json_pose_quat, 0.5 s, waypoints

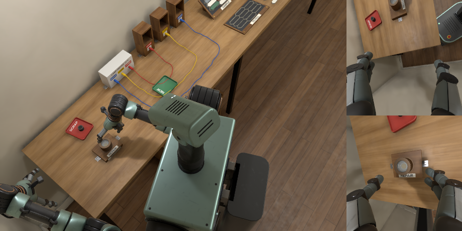R 512 -235 130, 33 18 -92, -40 -86 -32, 90, tips 0 -54 145, 12 53 146, -12 53 147. L 615 99 253, 3 -43 -90, -77 57 -30, 126, tips 0 75 145, 12 -74 147, -12 -74 147. Base. Camera -25 295 1368, 19 -49 -85, -96 -28 -5
{"right": {"position": [0.512, -0.235, 0.130], "rotation": [0.131, -0.954, 0.230, -0.144], "gripper": 0.090, "thumb": [0.000, -0.054, 0.145], "index": [0.012, 0.053, 0.146], "middle": [-0.012, 0.053, 0.147]}, "left": {"position": [0.615, 0.099, 0.253], "rotation": [0.081, 0.414, -0.882, 0.207], "gripper": 0.126, "thumb": [0.000, 0.075, 0.145], "index": [0.012, -0.074, 0.147], "middle": [-0.012, -0.074, 0.147]}, "base": [0.000, 0.000, 0.000]}

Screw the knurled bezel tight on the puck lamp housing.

{"right": {"position": [0.483, -0.253, 0.141], "rotation": [0.204, -0.929, 0.226, -0.212]}, "left": {"position": [0.615, 0.098, 0.253], "rotation": [0.080, 0.414, -0.882, 0.208]}}
